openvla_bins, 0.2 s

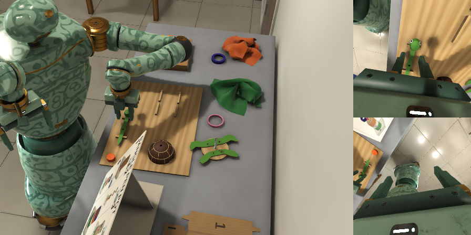R -407 46 1058, 0 67 74, -73 50 -45, 110. L -183 -5 1358, 0 67 74, 99 11 -10, 36. Base. Camera 1047, 0 -67 -74

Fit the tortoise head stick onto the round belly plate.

128 128 128 128 128 128 255 128 135 136 128 128 128 84 128 128 128
